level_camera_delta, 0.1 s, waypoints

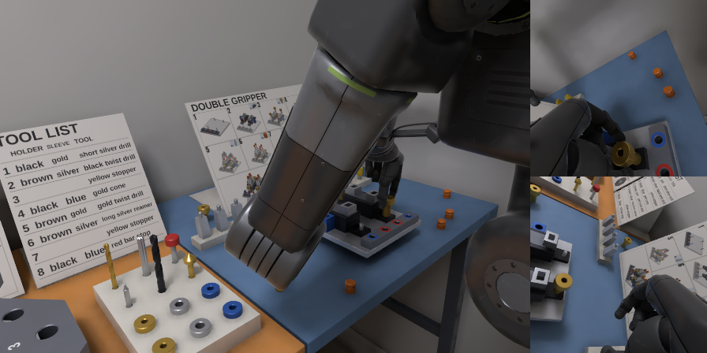R 190 274 916, 0 100 0, -97 0 -23, 21, tips 15 22 124, 15 73 125, 6 44 74, -10 40 66, -22 39 60. L 236 333 723, -1 100 1, -51 1 -86, 17, tips 12 -25 125, 19 -70 126, 7 -43 72, -10 -41 63, -22 -39 57. Base. Camera 425, -2 36 93, 100 4 0

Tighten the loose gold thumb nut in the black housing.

R500500500500499500501t500500500i499500500m500500500r500500500l501500499 L500499501500500500499t503500500i496501500m500500502r500499501l500501502 B500500500
